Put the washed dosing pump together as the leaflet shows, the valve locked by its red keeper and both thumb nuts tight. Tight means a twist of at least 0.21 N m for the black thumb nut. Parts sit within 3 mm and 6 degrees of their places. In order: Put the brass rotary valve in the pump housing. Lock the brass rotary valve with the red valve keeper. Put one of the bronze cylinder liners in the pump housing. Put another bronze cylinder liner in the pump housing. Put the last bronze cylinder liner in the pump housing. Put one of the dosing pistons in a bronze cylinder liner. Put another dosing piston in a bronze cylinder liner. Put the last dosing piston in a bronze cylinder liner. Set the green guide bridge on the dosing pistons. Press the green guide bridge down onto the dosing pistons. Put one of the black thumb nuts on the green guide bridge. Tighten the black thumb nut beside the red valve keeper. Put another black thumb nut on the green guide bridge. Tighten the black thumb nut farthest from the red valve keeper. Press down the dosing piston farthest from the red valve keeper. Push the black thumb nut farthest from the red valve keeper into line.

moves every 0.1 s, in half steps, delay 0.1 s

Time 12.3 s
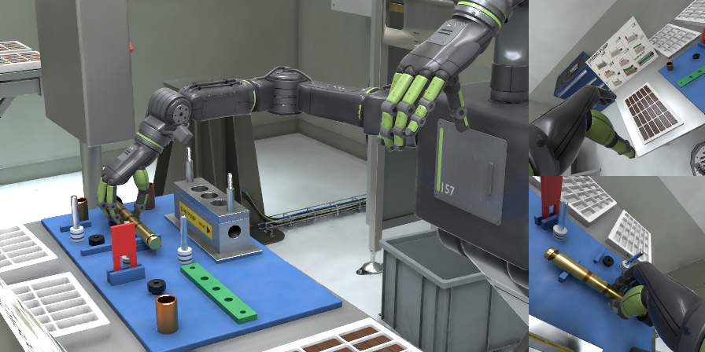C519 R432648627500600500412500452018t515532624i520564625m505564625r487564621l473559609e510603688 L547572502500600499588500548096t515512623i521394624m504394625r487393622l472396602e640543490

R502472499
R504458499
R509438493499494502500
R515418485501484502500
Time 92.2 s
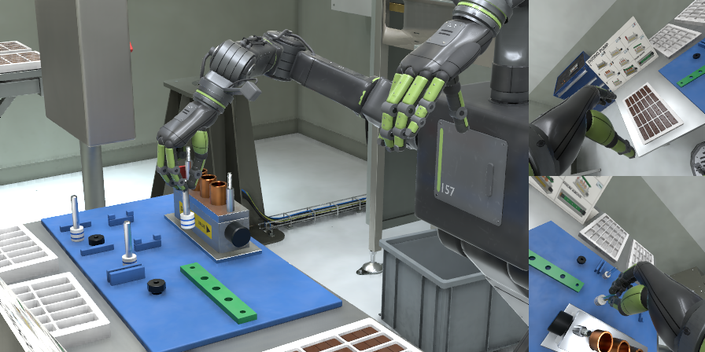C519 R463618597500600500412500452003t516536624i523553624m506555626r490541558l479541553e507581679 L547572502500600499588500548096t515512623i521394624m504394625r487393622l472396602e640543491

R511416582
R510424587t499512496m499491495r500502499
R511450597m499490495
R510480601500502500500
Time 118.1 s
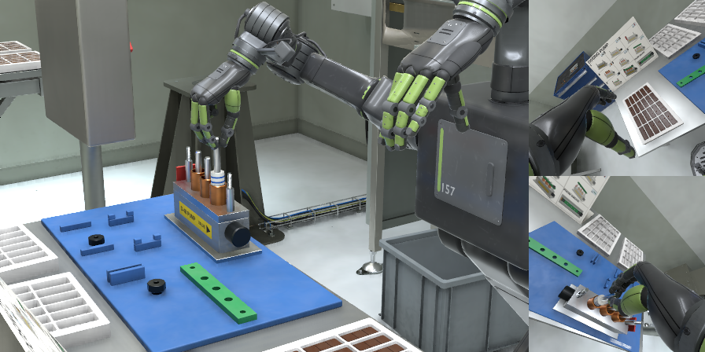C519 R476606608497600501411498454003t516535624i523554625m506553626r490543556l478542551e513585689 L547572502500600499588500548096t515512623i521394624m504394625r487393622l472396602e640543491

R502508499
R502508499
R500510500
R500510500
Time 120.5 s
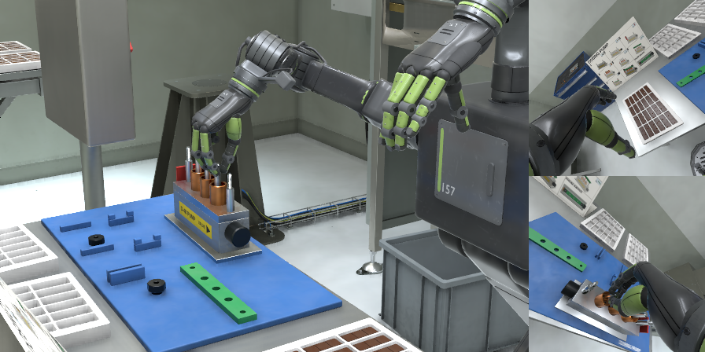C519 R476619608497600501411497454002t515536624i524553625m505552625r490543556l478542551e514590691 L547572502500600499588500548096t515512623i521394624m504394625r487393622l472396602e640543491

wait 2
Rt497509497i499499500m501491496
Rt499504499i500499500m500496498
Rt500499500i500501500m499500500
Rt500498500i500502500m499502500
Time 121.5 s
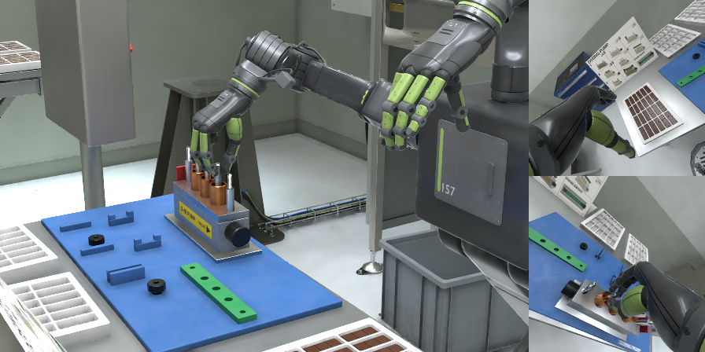C519 R476619608497600501411498454013t516530624i524559625m504558625r490543556l478542551e515590691 L547572502500600499588500548096t515512623i521394624m504394625r487393622l472396602e640543491

Rt500488500i499516500m502515500r500498506l501498506
Rr500499504l500499503
Rr500500503l500500503
Rr500500502l500500502
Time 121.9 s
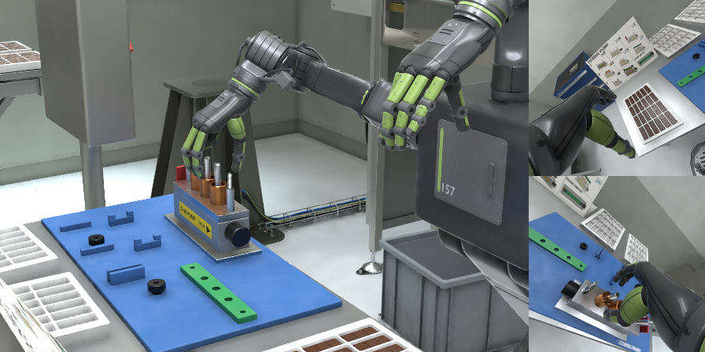C519 R476619608497600501411498454057t515511624i524583625m506583625r490541563l478539557e515590691 L547572502500600499588500548096t515512623i521394624m504394625r487393622l472396602e640543491

Rr500500502
hold
Rr500499501l501500501
R499494498r500499501
R501488498
R502470493
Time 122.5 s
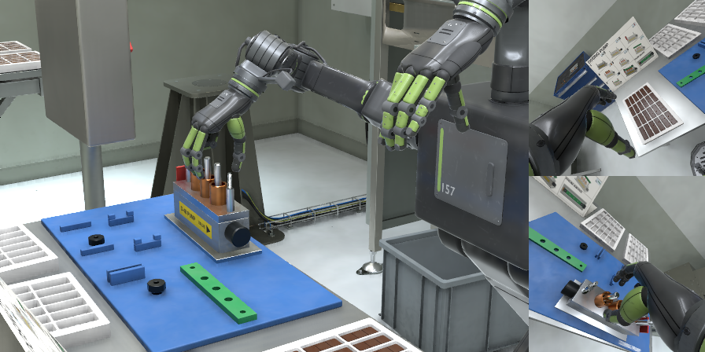C519 R476618608497600501411498454058t515511624i524583625m506583625r490540565l479539559e514590691 L547572502500600499588500548096t515512623i521394624m504394625r487393622l472396602e640543491

R502452487
R502456456
R503476416499498498500
R504508397
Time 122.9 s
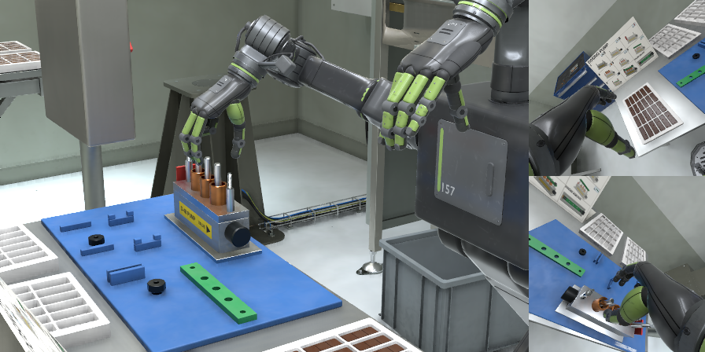C519 R476611604497600500411497454058t515511624i524583625m506583625r490540566l479539559e511585687 L547572502500600499588500548096t515512623i521394624m504394625r487393622l472396602e640543491

R502536399e459468424
R503558410
R503570418498498499500
R502578420
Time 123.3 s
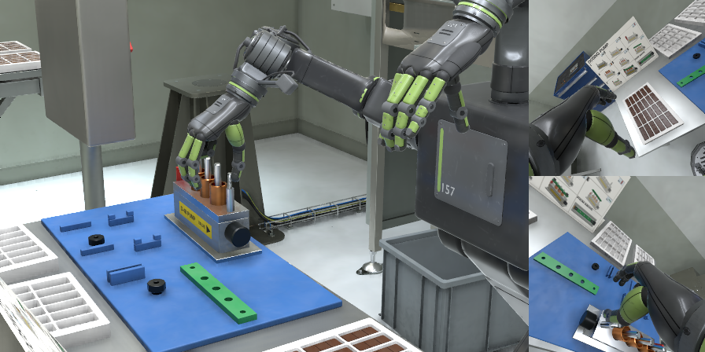C519 R476617583498600501412499453058t515511624i524583625m506583625r490540566l479539559e502578670 L547572502500600499588500548096t515512623i521394624m504394625r487393622l472396602e640543491

R503576422
R505576422e471514421
R505576422498500499500e475518420
R503560439
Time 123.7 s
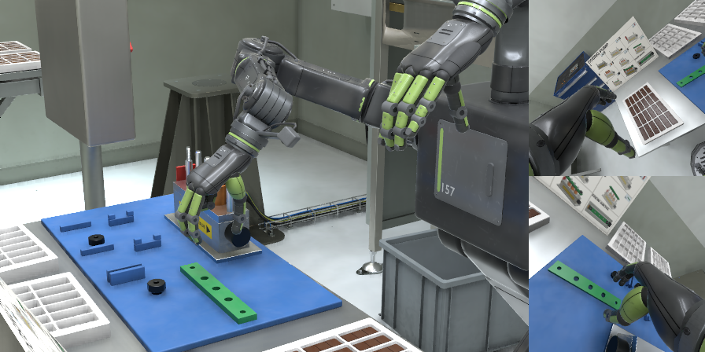C519 R477634565499600501412500452058t515511624i524583625m506583625r490540566l479539559e495581653 L547572502500600499588500548096t515512623i521394624m504394625r487393622l472396602e640543491

R502536462
R502516485
R501504498500498500500
hold
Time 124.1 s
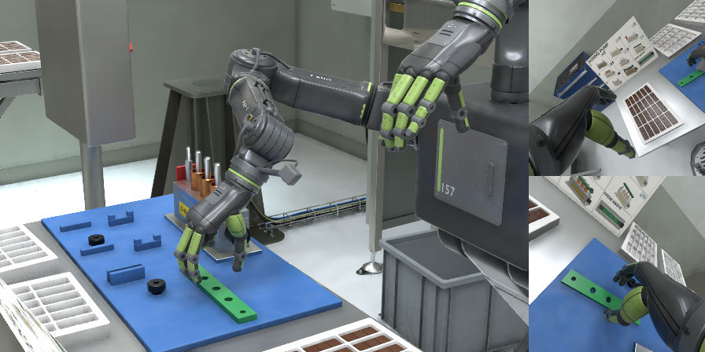C519 R477644555500600500412500453058t515511624i524583625m506583625r490540566l479539559e492584643 L547572502500600499588500548096t515512623i521394624m504394625r487393622l472396602e640543491

hold
hold
hold
hold
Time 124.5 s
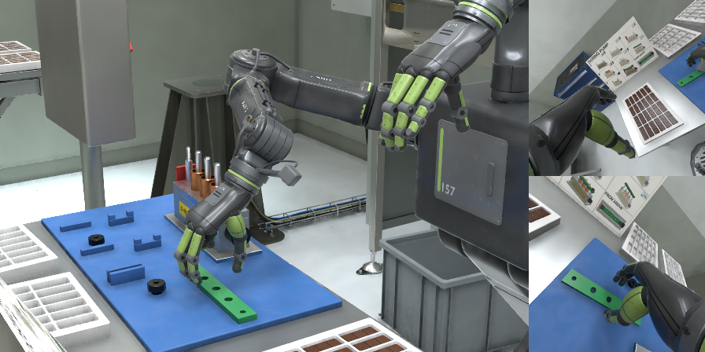C519 R477644555500600500412500452058t515511624i524583625m506583625r490540566l479539559e492584643 L547572502500600499588500548096t515512623i521394624m504394625r487393622l472396602e640543490

R501496504
hold
hold
hold
R504508505t500505500i500495500m500495500
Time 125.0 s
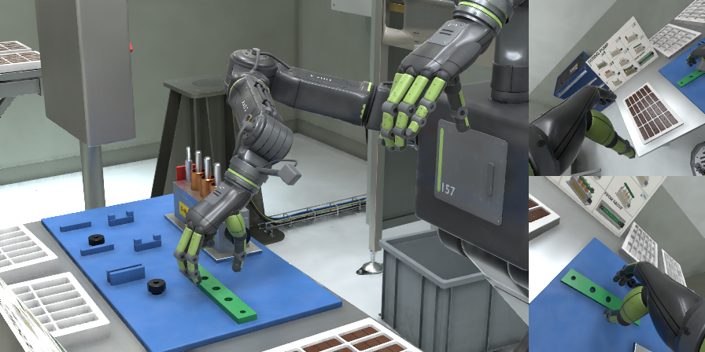C519 R477644556500600500412500452058t515511624i524583625m506583625r490540566l479539559e492584643 L547572502500600499588500548096t515512623i521394624m504394625r487393622l472396602e640543490

R504516507498500501500
R502524508i500495500m500495500
R502524506t499504500i500495500m500495500
R503522503t499504500i500495500m500495500
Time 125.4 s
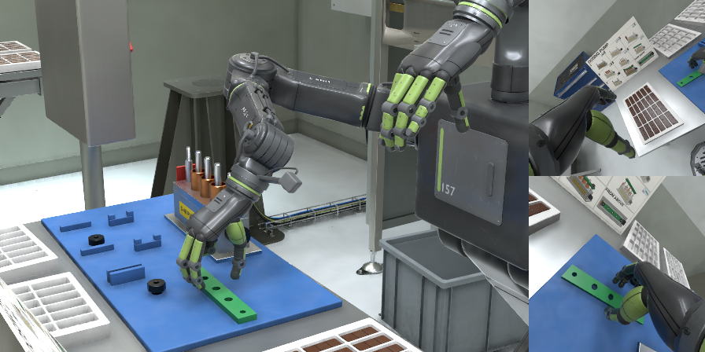C519 R477648557500600500412500452048t516515624i524578625m506578625r490540566l479539559e491586644 L547572502500600499588500548096t515512623i521394624m504394625r487393622l472396602e640543490

R502516501i500495500m500495500
R502508501t500504500i500495500m500495500
Rt500504500i500495500m500495500
R501498502t500504500i500496500m500495500
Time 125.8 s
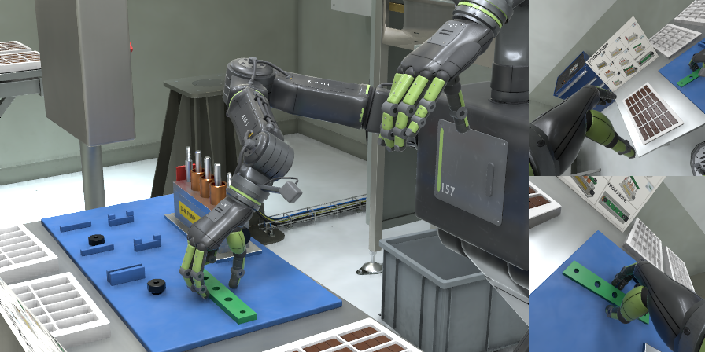C519 R477651557500600500412500452038t515519624i524572625m506572625r490540566l479539559e491589644 L547572502500600499588500548096t515512623i521394624m504394625r487393622l472396602e640543490

Rt500504500i500495500m501500500
Rt500504500i500495500m500501500
Rt500505500i500495500m500502500
Rt500501500i500499500m500499500
Rt501506499i499497499m500496499
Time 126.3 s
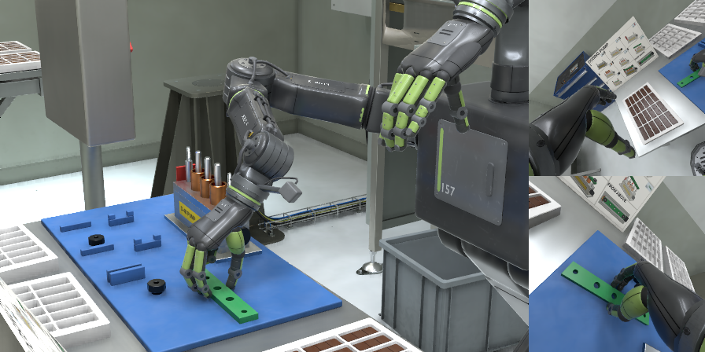C519 R477651557500600500412500452031t515524625i524568626m506571625r490540566l479539559e491589644 L547572502500600499588500548096t515512623i521394624m504394625r487393622l472396602e640543491

Rt501513497i499493498m500493498r500500497l500500497
Rt501517495i499491497m500492497
Rr500500497l501500497
Rt501517496i499490498m500493498r500500497l501501498
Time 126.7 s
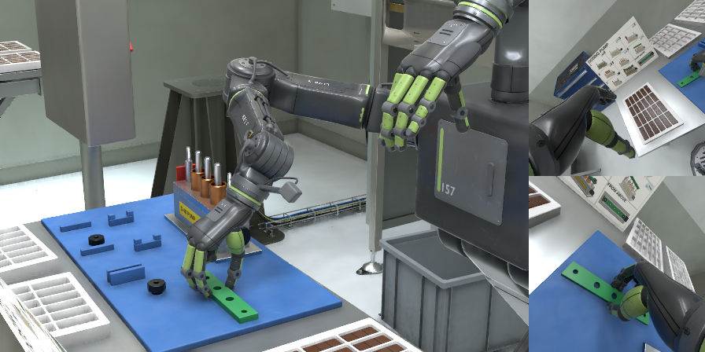C519 R477651557500600500412500452027t515525624i524567625m507568624r490540563l479539557e491589644 L547572502500600499588500548096t515512623i521394624m504394625r487393622l472396602e640543490

R502494501r500500497l501501498
R502476501l500500498
R500454508r500500497l500500498e507474510
R498434536t502514496i499492498m499493498l500500498e515466537
R495418564500502500500e522468569
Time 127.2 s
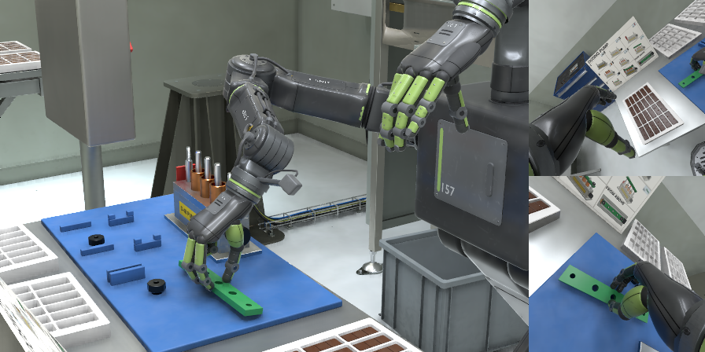C519 R477647557500600500412500452020t514530624i524564625m507565624r490540560l479540554e492586645 L547572502500600499588500548096t515512623i521394624m504394625r487393622l472396602e640543490

R494414581t503515495i499492498r500501498l500501498e528476582
R493416583e532482582
R493418583e535488577
R495418583t503517495r499501499l500501499e536494573
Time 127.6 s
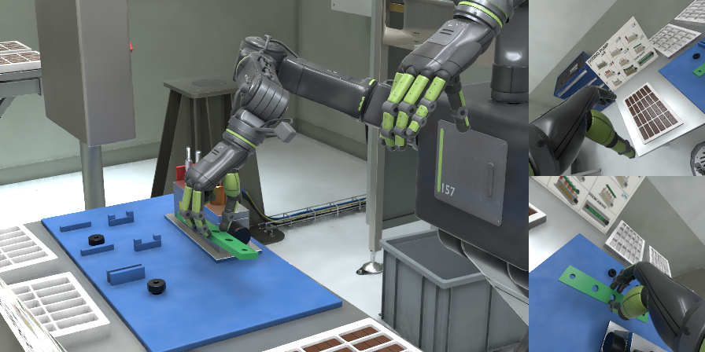C519 R475630573500600499412500453019t514529624i524563625m506564624r490541557l479541552e497581662 L547572502500600499588500548096t515512623i521394624m504394625r487393622l472396602e640543491

R495418583e538494568
R493424585502502499500e537502564
R492442596r500502499e540518568
R491464605
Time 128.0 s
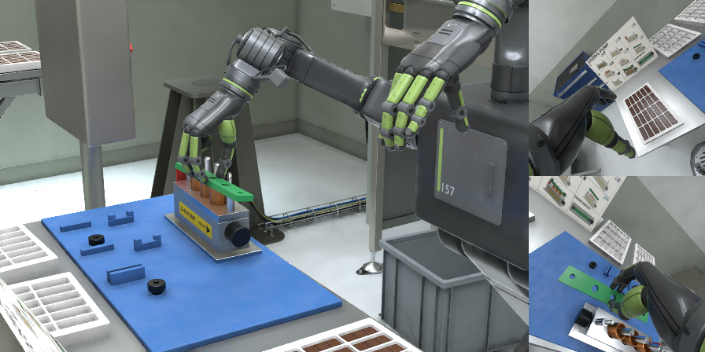C519 R474613591500600499412499453019t514529624i524563625m506564624r490542556l478542551e506580677 L547572502500600499588500548096t515512623i521394624m504394625r487393622l472396602e640543490

R490480609
R491492605500502500500
R493508569
R498518528
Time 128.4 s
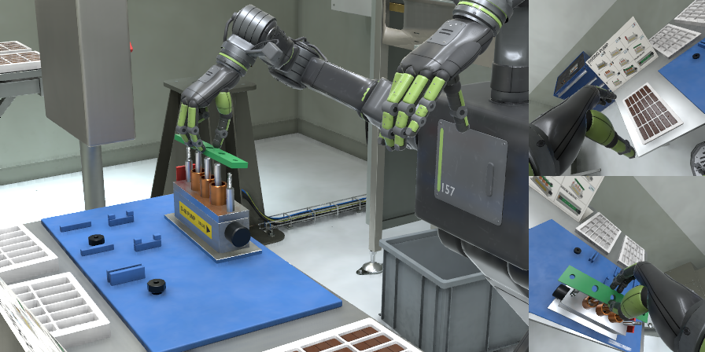C519 R472608614500600499411499454019t514529624i524563625m506564624r490543556l478542551e516589692 L547572502500600499588500548096t515512623i521394624m504394625r487393622l472396602e640543490

R501514504
hold
hold
hold
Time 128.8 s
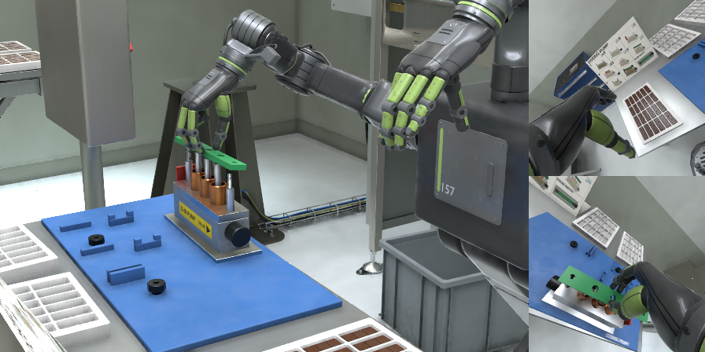C519 R471611618500600499411499454019t514529624i524563625m506564624r490543556l478542551e518593695 L547572502500600499588500548096t515512623i521394624m504394625r487393622l472396602e640543490

hold
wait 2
R501496496
hold
hold
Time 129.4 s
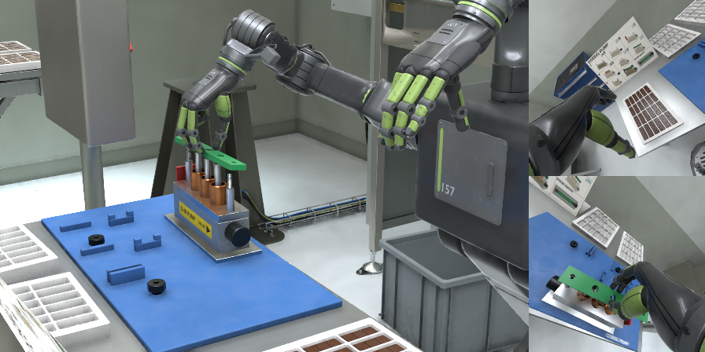C519 R471611618500600499411500454019t514529624i524563625m506564624r490543556l478542551e518592695 L547572502500600499588500548096t515512623i521394624m504394625r487393622l472396602e640543491

hold
R502500499496502507500t504517495i498492498
R502502501490508517500
R501502502488510522500
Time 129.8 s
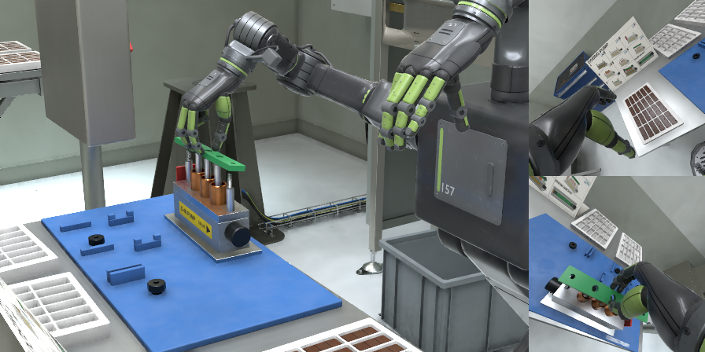C519 R471612618496600497411495456019t514529624i524563625m506564624r490543556l478542551e518593695 L547572502500600499588500548096t515512623i521394624m504394625r487393622l472396602e640543491

R501504502489508520500
R502506499493504512500
R501508498t502516495m500494498
R499510498
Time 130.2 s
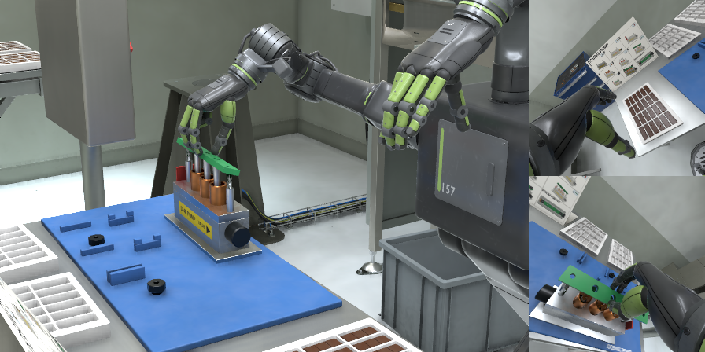C519 R471612618484598491410481461019t514529624i523563625m506564624r490543556l478542551e523597699 L547572502500600499588500548096t515512623i521394624m504394625r487393622l472396602e640543491

R499498498
hold
hold
hold
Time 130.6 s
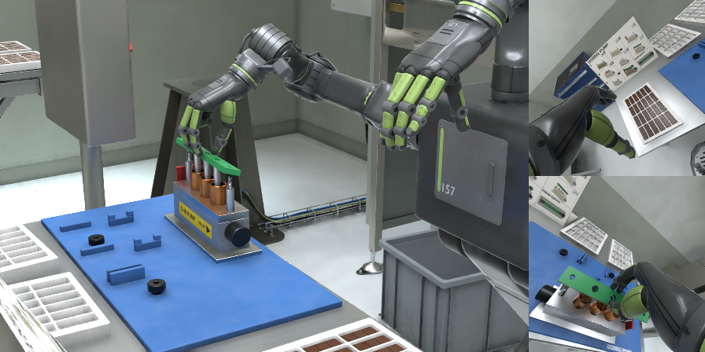C519 R471612618484598491410482461019t514529624i523562625m506564624r490543556l478542551e523597699 L547572502500600499588500548096t515512623i521394624m504394625r487393622l472396602e640543491

hold
hold
R499494498
R499490498
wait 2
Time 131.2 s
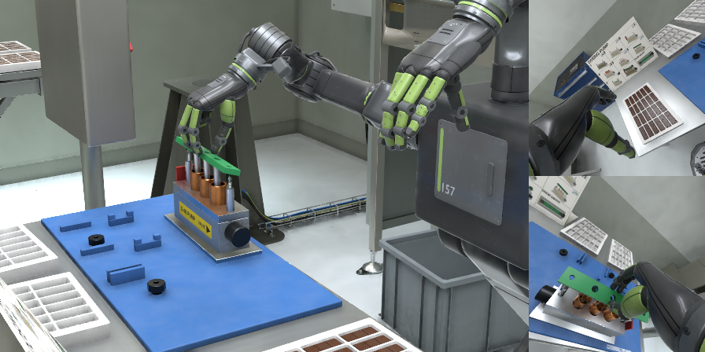C519 R471612618484598491410482461019t514529624i523562625m506564624r490543556l478542551e522597699 L547572502500600499588500548096t515512623i521394624m504394625r487393622l472396602e640543491

hold
hold
R505500496497502505500
R505504496496502507500
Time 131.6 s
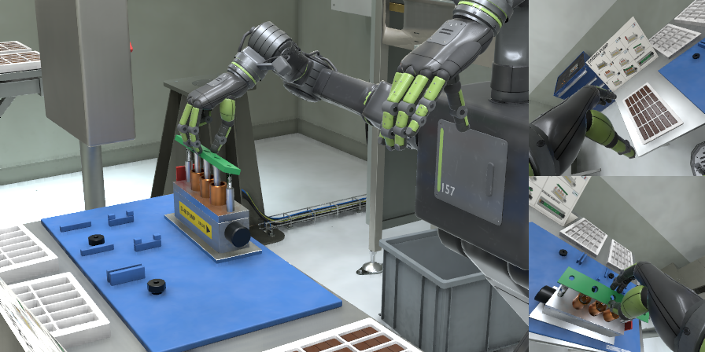C519 R471612618484598491410481461019t513529624i523562625m506564624r490543556l478542551e522597699 L547572502500600499588500548096t515512623i521394624m504394625r487393622l472396602e640543491

R504508499
R502510499
R499512498
R499498498
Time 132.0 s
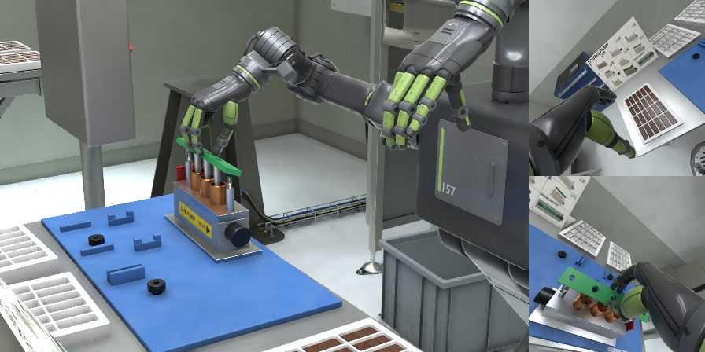C519 R471613618480597489410477462019t513529624i523562625m506564624r490543556l478542551e524599700 L548572502500600499588500548096t515512623i521394624m504394625r487393622l472396602e640543491

hold
hold
hold
hold
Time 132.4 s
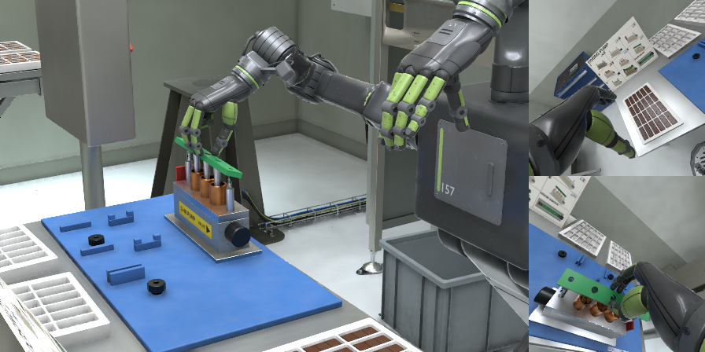C519 R471613618481598489410478462019t513529624i523562625m506564624r490543556l478542551e523598700 L547572502500600499588500548096t515512623i521394624m504394625r487393622l472396602e640543491

hold
Rt504520494i499491497m500492498
Rt504522493i499490497m500491497
R499500498
R499502498i499494498m499493497
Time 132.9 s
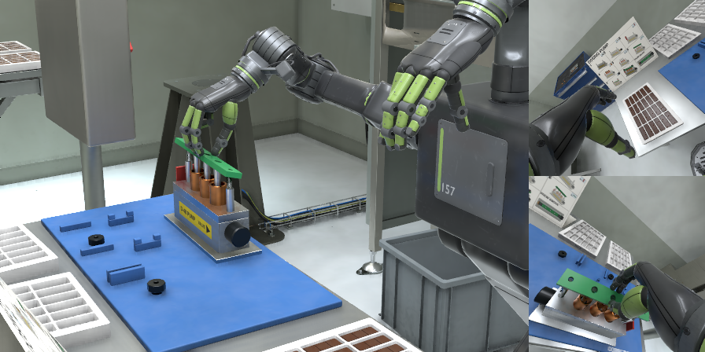C519 R471613618481598489410478462008t514536623i523557624m507560624r490543556l478542551e523598700 L547572502500600499588500548096t515512623i521394624m504394625r487393622l472396602e640543491

Rt501507497i499495498m499496499
R501498498t501507498
Ri499494499m500497500
Rt502508497i499493498m500497499
R500498500t502509497i499492498m500496499
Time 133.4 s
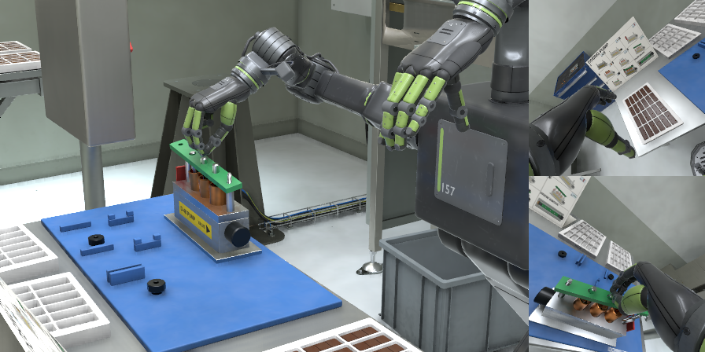C519 R471613618481598489410478462000t516546620i522554624m506554622r490543556l478542551e523598700 L547572502500600499588500548096t515512623i521394624m504394625r487393622l472396602e640543491

Ri499492497m500495498
Rt499492504i501501501m501503503r500497507l501498506
Rt499494504i501500501m501501503r500497510l501497509
Ri501499501
Rt500487502i500509501m500510501
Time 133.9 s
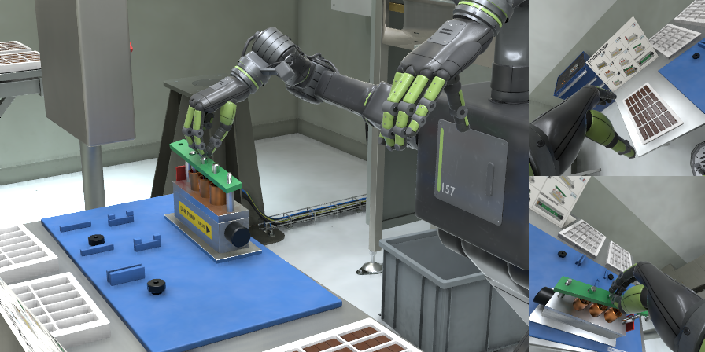C519 R471613618481598489410478462000t515541624i524554625m506555625r490540563l479539557e523598700 L547572502500600499588500548096t515512623i521394624m504394625r487393622l472396602e640543491

R501498498503498497500t500477500i500519500m500522500
R501498496507496496500t500472500i501526500m500523500
R498496494510496493500i500521500m500519500
R498496494512496490500
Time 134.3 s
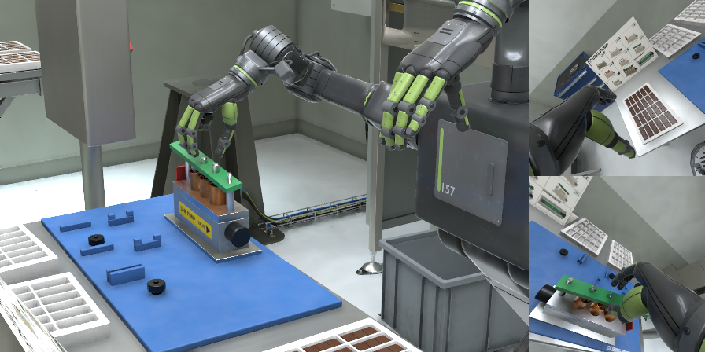C519 R471613618483598492410482460043t515518625i524575625m507575625r490540566l479539560e522598699 L547572502500600499588500548096t515512623i521394624m504394625r487393622l472396602e640543491

R498498494514494490500
R498498494514494492500
R499496496512494492500
R501496496512494490500
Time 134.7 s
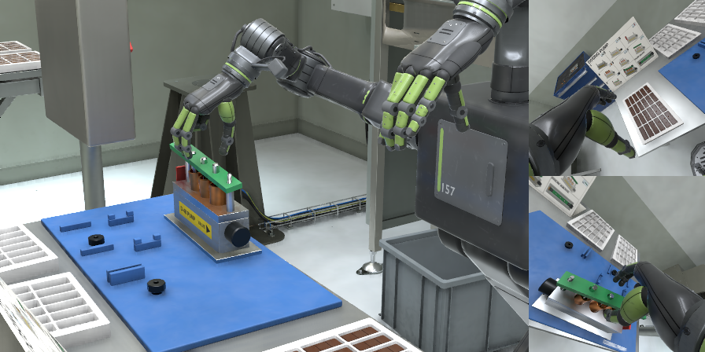C519 R470613617491600502411492455056t515511624i524582626m507582625r490540566l479539560e518594695 L547572502500600499588500548096t515512623i521394624m504394625r487393622l472396602e640543491

R500498494512494490500
R500498494514494490500
R498498494514494490500
R498498494512494492500
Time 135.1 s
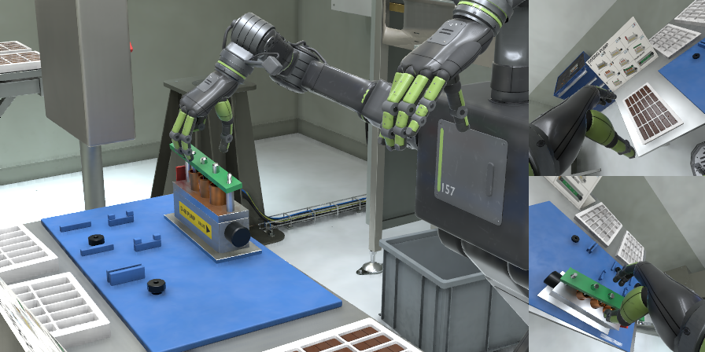C519 R470612616498599511413504450057t515511624i524582626m507582625r490540566l479539560e515590691 L547572502500600499588500548096t515512623i521394624m504394625r487393622l472396602e640543491

R501498496510496493500
R501498498507498494500
R500504500503498497500
R501508502
